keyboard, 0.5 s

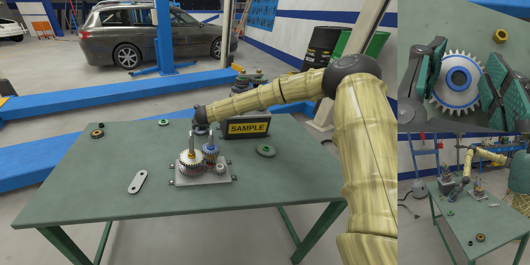R 7 538 837, -7 67 74, 100 0 10, 51. Base. Head -11 35. Camera 585, 0 58 82, 100 0 0

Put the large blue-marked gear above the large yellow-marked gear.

> r1 x29
